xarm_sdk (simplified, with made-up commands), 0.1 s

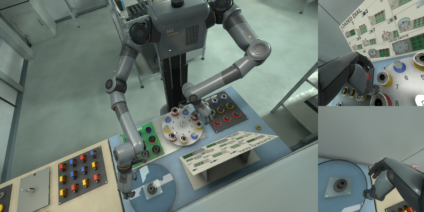R 697 -451 122, -1 1 -100, 90 -43 -1, 46, tips 16 16 124, 26 77 124, 6 78 125, -13 40 66. L 442 7 81, 0 0 -100, -79 -61 0, 54, tips 16 -11 123, 27 -82 125, 6 -82 125, -13 -40 66. Base. Camera 829 -240 932, -55 2 -83, 24 96 -14
right.set_servo_cartesian([696.6, -451.5, 122.0, -179.5, -0.4, 64.6])
right.set_gripper_position(403)
right.move_thumb(16.4, 15.6, 123.8)
right.move_index(26.3, 77.3, 124.5)
right.move_middle(5.6, 77.9, 125.0)
right.move_ring(-13.1, 39.9, 66.3)
left.set_servo_cartesian([441.7, 7.3, 80.8, 179.9, 0.1, -52.3])
left.set_gripper_position(482)
left.move_thumb(16.4, -11.3, 123.4)
left.move_index(26.8, -82.2, 124.9)
left.move_middle(5.6, -82.2, 124.7)
left.move_ring(-13.1, -40.0, 65.9)
base.move(0.0, 0.0, 0.0)

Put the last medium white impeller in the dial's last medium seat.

right.set_servo_cartesian([696.3, -450.6, 122.6, -179.6, -0.3, 64.6])
right.move_thumb(16.5, 14.9, 123.8)
right.move_index(25.9, 77.5, 124.5)
right.move_middle(5.6, 78.3, 124.9)
right.move_ring(-13.3, 40.0, 65.6)
left.set_servo_cartesian([416.3, 49.5, 77.7, 179.8, 0.1, -57.3])
left.move_thumb(16.5, -11.4, 123.4)
left.move_index(27.1, -82.6, 124.9)
left.move_middle(5.6, -82.7, 124.7)
left.move_ring(-13.2, -40.1, 66.3)
